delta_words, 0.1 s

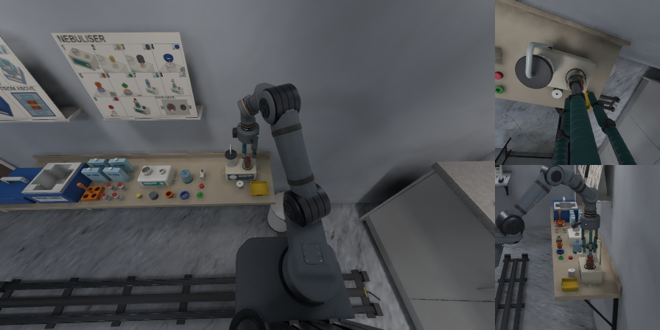R 2 669 583, 0 100 1, 50 -1 86, 46. Camera 842, 0 79 61, 100 0 0

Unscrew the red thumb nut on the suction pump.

R right 1 down 17 cw 1 close 24
